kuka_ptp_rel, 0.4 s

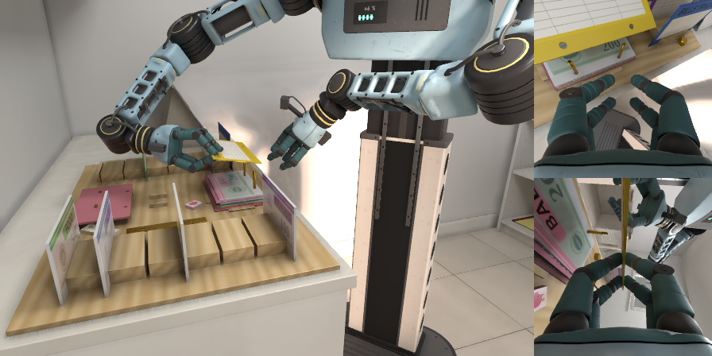R joints 40 65 -78 66 -27 100 42, 319 -295 920, -38 91 -16, -14 11 98, 0, tips 19 -5 130, 19 6 131, -19 5 130, -19 -5 130. L joints 54 0 -112 111 -162 51 -23, 175 -219 886, 6 -70 -71, -91 -34 25, 19, tips 19 18 131, 19 -18 131, -19 -18 131, -19 18 131. Torso joints 766. Base. Camera 894 213 1140, -79 -51 -34, -54 84 -2

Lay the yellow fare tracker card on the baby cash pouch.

R: PTP_REL {A1 0.79, A2 -2.40, A3 -2.50, A4 -3.73, A5 0.48, A6 0.53, A7 -2.28}
L: PTP_REL {A1 -0.07, A2 -0.01, A3 -0.06, A4 -0.14, A5 -0.07, A6 -0.11, A7 0.00}
L: GRIP(19.9)
SET_torso({t1 0.8})
